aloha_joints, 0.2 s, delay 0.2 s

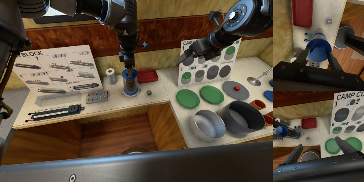R joints 127 50 -98 135 -78 5 -18, 478 -269 310, 45 12 -88, 26 -97 0, 110. L joints 121 -8 -129 83 -50 36 -86, 545 -3 194, 0 1 -100, -100 -2 0, 62. Torso joints 788. Base. Head -5 54. Camera 123 -6 594, 58 -5 -81, -8 -100 0
[2.114, -0.146, -2.248, 1.443, -0.876, 0.624, -1.495, 0.56, 2.208, 0.871, -1.706, 2.348, -1.367, 0.079, -0.320, 1.00, 0.788, 0.000, 0.000, 0.000, -0.080, 0.949]

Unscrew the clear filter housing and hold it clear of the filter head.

[2.114, -0.145, -2.245, 1.446, -0.878, 0.621, -1.487, 0.35, 2.209, 0.871, -1.706, 2.348, -1.367, 0.079, -0.319, 1.00, 0.788, 0.000, 0.000, 0.000, -0.080, 0.948]
